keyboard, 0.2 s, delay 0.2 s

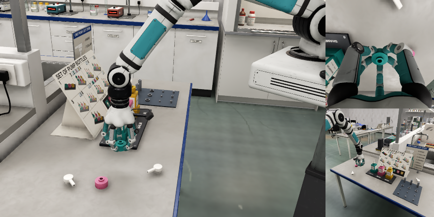R -125 552 893, 0 100 -1, -86 -1 -52, 35, tips 0 -25 146, 24 -8 146, 15 21 146, -15 21 146, -25 -8 146. Base. Camera 633, 2 42 91, 100 -4 0

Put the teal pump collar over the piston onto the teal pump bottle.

> a4 r27 w23 q17 x15
